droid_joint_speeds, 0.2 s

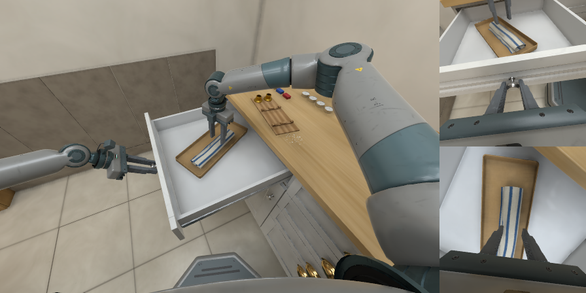R joints 97 17 -111 87 -82 72 -66, 647 -49 78, 1 0 -100, -72 -69 0, 51. L joints 73 68 -98 114 103 -31 -42, 542 235 35, 23 -67 -71, -95 -32 -1, 34. Torso joints 647. Base. Head -6 49. Camera 134 -6 608, 65 -7 -75, -10 -99 0

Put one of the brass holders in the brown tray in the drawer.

[0.24, 0.15, 0.07, -0.19, 0.26, 0.23, -0.20, 0.62, 0.00, 0.00, 0.00, 0.00, 0.00, 0.00, 0.00, 0.81, 0.000, 0.000, 0.000, 0.00, 0.00, 0.00]
